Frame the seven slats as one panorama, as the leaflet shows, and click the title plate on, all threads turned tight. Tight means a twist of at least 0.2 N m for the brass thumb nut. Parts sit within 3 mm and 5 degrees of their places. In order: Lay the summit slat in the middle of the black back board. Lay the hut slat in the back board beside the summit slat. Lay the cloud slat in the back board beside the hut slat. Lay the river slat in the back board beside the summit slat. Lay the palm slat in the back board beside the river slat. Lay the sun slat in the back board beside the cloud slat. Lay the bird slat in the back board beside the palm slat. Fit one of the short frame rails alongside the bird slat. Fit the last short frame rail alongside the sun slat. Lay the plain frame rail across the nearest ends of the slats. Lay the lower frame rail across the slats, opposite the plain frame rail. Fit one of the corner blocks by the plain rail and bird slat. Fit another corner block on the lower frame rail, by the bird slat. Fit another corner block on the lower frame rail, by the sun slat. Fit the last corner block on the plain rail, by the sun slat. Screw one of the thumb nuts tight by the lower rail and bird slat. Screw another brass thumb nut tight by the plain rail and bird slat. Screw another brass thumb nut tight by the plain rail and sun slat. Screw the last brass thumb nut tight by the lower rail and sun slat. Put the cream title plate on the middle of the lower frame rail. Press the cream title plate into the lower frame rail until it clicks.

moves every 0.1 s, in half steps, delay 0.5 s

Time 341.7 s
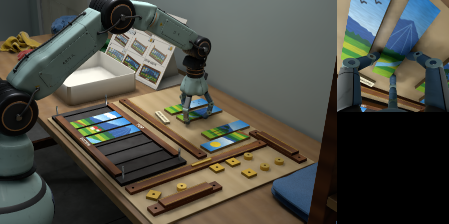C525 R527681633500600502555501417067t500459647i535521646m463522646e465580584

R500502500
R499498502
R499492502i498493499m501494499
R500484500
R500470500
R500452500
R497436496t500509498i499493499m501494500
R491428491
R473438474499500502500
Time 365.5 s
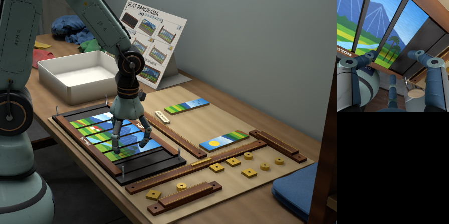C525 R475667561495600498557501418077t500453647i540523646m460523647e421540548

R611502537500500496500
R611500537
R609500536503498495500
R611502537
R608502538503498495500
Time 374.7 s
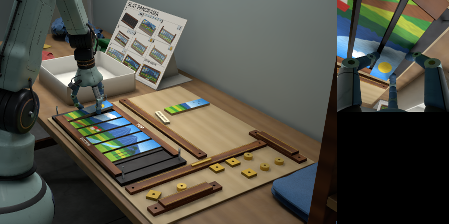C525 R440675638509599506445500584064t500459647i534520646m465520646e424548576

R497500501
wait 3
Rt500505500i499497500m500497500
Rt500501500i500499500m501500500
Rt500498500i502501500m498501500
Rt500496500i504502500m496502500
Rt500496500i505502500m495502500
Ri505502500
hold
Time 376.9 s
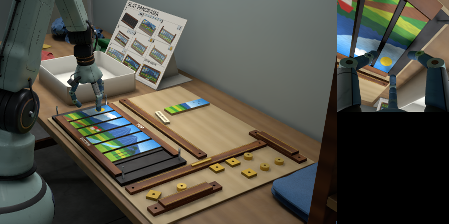C525 R440670638509599506446500584076t500453647i540523646m460523646e423547573

R580500514502598501500
R578500513502598501500
R576500512502596501500
R574502513502596501500
R572500512502598501500
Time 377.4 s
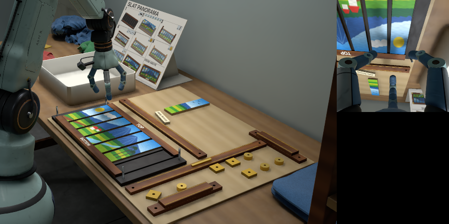C525 R456661640508600501497500600079t500452647i541524646m459524646e427548573

R572500512502598501500
R574500511503596499500
R576500512504598497500
R578500513504598497500
R580500514504596497500
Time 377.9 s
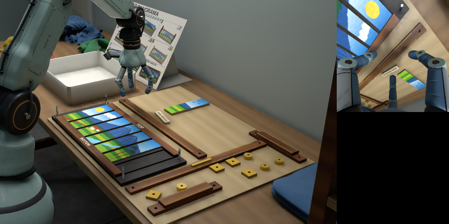C525 R477661644503600496577500564079t500452647i541524646m459524646e437556581

R586502514504596497500
R591506514504592497500
R576524512504570497500
R553544510501546498500
R526552506501522498500
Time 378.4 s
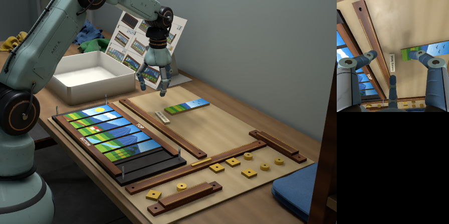C525 R498661647500600498597500476079t500452647i541524646m459524646e448565586

R508550502
R500528500
R498510499
hold
hold
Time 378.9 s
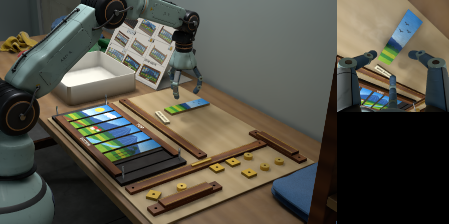C525 R518666650500600500557500418079t500452647i541524646m459524646e459580591

hold
R501514498
R501528498502500501500
R499534497
R500532500502500501500
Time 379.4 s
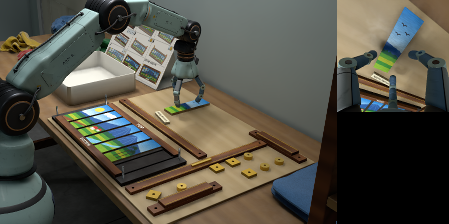C525 R520673650501600501555500417079t500452647i541524646m459524646e461583592

R500524500
R500516500
R501508498
hold
R500506500m499501501
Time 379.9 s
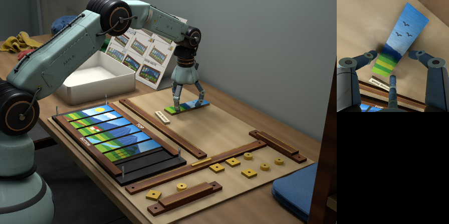C525 R519679650500600502555501417079t500452647i541524646m459524646e461584592

Ri501501501
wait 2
Rt500505500i496498501m504498501
Rm504498500
Rt500505500i496497500
Rt500505500i495498500m505498500
Rt500505500m504498500
Rt500505500i495498500m504498500
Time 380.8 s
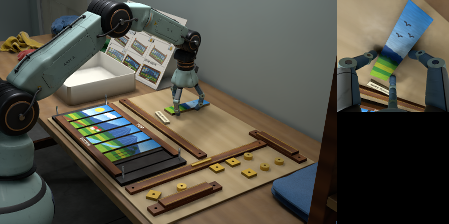C525 R520681650500600502555501417079t500452647i541524646m459523646e462585592

Rt500499500m500500501
Ri496497500
Ri496497500
Ri496497500
Ri496497500
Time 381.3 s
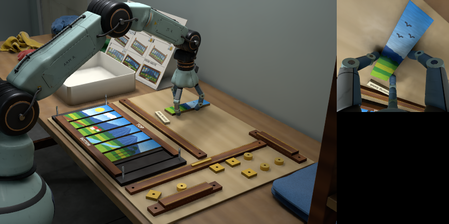C525 R520681650500600502555501417072t500459647i539523647m461522646e462585592

Ri496497500
Ri495497500
Rt500504499i496497499m504498499
Rt500508498i493495498m509495498
Rt500508498i493495498m510494498
Rt500508499i493495499
Rt500508499m505495500
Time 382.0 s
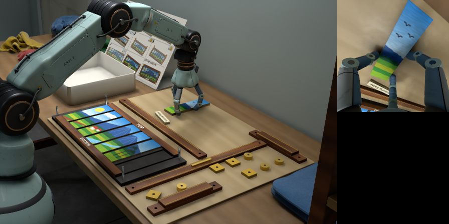C525 R520681650500600502555501417070t500457647i536521647m461522647e462585592

Ri494494499m503495500
hold
hold
R498502499i496494499m502494500
R498498499
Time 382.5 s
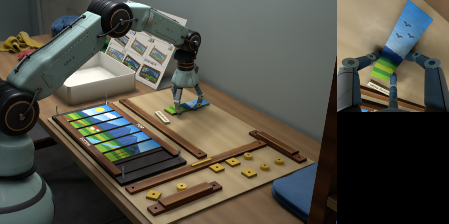C525 R520681650500600502555501417063t500459647i532520646m467521646e462585592

R500490500
R500478500i498493499m501494499
R500458500
R499440497
R496430489
R491430473
R479452441499500502500i499493499m500494499
R469478412
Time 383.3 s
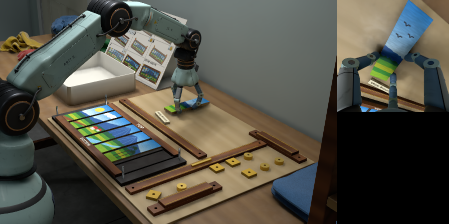C525 R519679650500600502555502417062t500458647i531520646m467520646e462584592

R462492393498500504500
R459498385
R458500383496500503500
R457500385496500503500
R459500385496500505500
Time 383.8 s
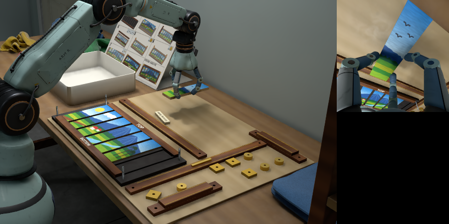C525 R517663644500600502555502417062t500458647i531519646m467520646e457573585

R458500383
R459500385498500504500
R459498385497500505500
R459498385496500505500
R457500385
